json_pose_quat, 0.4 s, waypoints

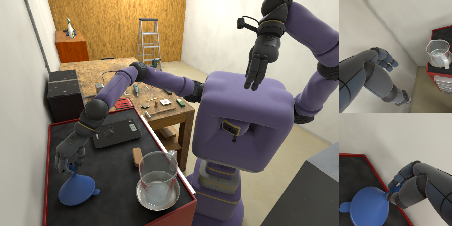R 659 -530 119, 20 -6 -98, 92 -34 21, 7, tips 19 26 106, 26 49 107, 7 49 107. L 413 -60 412, -1 -5 -100, -100 -2 1, 65, tips 17 0 106, 26 -80 107, 7 -80 107. Camera 928 -148 589, -81 -22 -55, -30 95 6
{"right": {"position": [0.659, -0.530, 0.119], "rotation": [0.083, 0.815, 0.570, 0.064], "gripper": 0.007, "thumb": [0.019, 0.026, 0.106], "index": [0.026, 0.049, 0.107], "middle": [0.007, 0.049, 0.107]}, "left": {"position": [0.413, -0.060, 0.412], "rotation": [0.020, 0.714, -0.700, 0.012], "gripper": 0.065, "thumb": [0.017, 0.000, 0.106], "index": [0.026, -0.080, 0.107], "middle": [0.007, -0.080, 0.107]}}

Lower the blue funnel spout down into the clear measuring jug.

{"right": {"position": [0.631, -0.512, 0.180], "rotation": [0.014, 0.839, 0.534, 0.106], "gripper": 0.000, "thumb": [0.018, 0.044, 0.099], "index": [0.026, 0.036, 0.100], "middle": [0.007, 0.041, 0.104]}, "left": {"position": [0.425, -0.084, 0.397], "rotation": [0.117, 0.740, -0.658, 0.080], "gripper": 0.035, "thumb": [0.017, -0.016, 0.105], "index": [0.026, -0.067, 0.106], "middle": [0.007, -0.070, 0.106]}}
